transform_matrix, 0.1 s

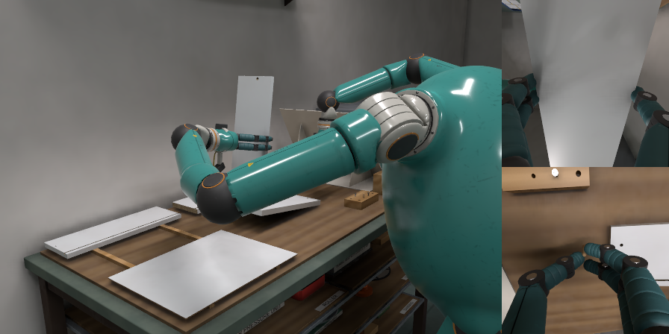R 510 -174 99, -2 9 -100, -10 99 9, 0, tips 0 -10 144, 12 7 146, -12 5 145. L 529 137 252, 12 -98 -17, 99 12 1, 110, tips 0 65 146, 12 -63 147, -12 -63 147. Base. Camera -387 979 480, 71 -66 -24, -68 -73 -3
right matrix: -0.995 -0.098 -0.019 0.510 -0.099 0.991 0.091 -0.174 0.010 0.092 -0.996 0.099; gripper: 0.000; thumb: 0.000 -0.010 0.144; index: 0.012 0.007 0.146; middle: -0.012 0.005 0.145
left matrix: -0.015 0.992 0.122 0.529 0.168 0.123 -0.978 0.137 -0.986 0.006 -0.169 0.252; gripper: 0.110; thumb: 0.000 0.065 0.146; index: 0.012 -0.063 0.147; middle: -0.012 -0.063 0.147
base: 0.000 0.000 0.000

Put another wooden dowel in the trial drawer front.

right matrix: -0.995 -0.098 -0.024 0.545 -0.100 0.988 0.118 -0.141 0.012 0.119 -0.993 0.099; thumb: 0.000 -0.008 0.143; index: 0.012 0.004 0.145
left matrix: -0.014 0.992 0.123 0.529 0.168 0.123 -0.978 0.137 -0.986 0.007 -0.168 0.253; gripper: 0.096; thumb: 0.000 0.025 0.146; index: 0.012 -0.028 0.148; middle: -0.012 -0.030 0.148
